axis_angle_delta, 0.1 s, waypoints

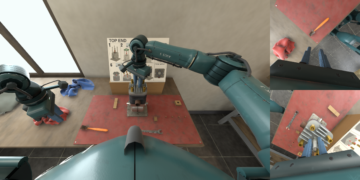R 487 -17 250, 0 0 -100, 65 76 0, 19. L 301 328 231, 0 -1 -100, -87 -50 0, 28. Base. Head 0 46. Camera 110 0 591, 70 0 -72, 0 -100 0

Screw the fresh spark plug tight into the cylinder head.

right position: 0.0 0.0 0.0; rotation: 0.41 -0.87 0.27 0.3; gripper: 0.9
left position: 0.0 0.0 0.0; rotation: 0.91 0.39 -0.15 0.3
base: 0.0 0.0 0.0
head: -0.2 -0.1
